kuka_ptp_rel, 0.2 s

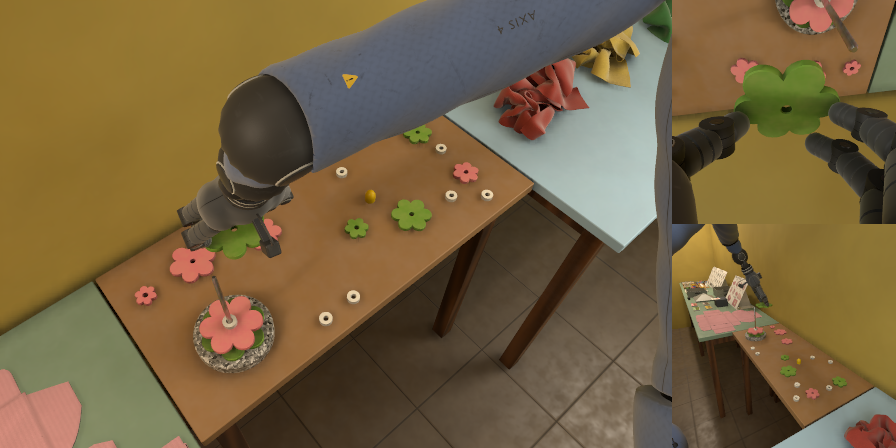R joints 0 124 5 126 -72 2 96, 590 -631 257, 32 -35 -88, 80 59 6, 60, tips 0 -42 176, 15 49 179, -15 31 176. Torso joints 546. Base. Camera 378 -192 893, 8 -57 -82, -99 -13 0

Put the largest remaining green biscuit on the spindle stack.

PTP_REL {A1 -3.86, A2 2.66, A3 4.53, A4 1.53, A5 1.35, A6 1.31, A7 3.05}
GRIP(45.4)
